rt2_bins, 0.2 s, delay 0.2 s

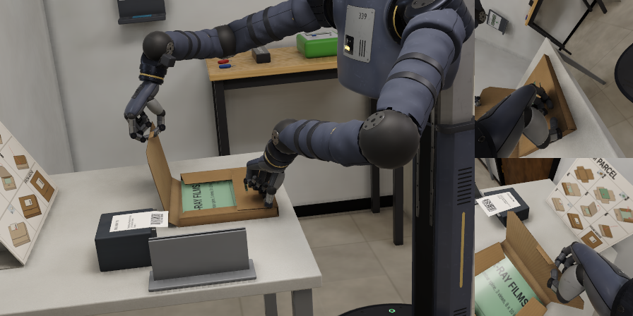R 567 -189 153, -27 10 -96, 96 13 -25, 0, tips 19 42 104, 18 57 107, 6 45 62, -10 43 56, -22 42 51. L 372 7 18, 31 -6 -95, 16 99 -1, 9, tips 16 -30 103, 18 -63 104, 7 -43 72, -10 -40 65, -22 -39 58. Camera 812 1284 616, -27 -90 -34, -94 32 -9

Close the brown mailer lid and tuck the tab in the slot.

0 108 133 128 135 102 126 255 128 128 128 128 128 128 128 128 128 128 128 128 128 128 128 128 128 128 128 128 128 221 128 128 128 128 128 128 128 128 128 128 128 128 128 128 128
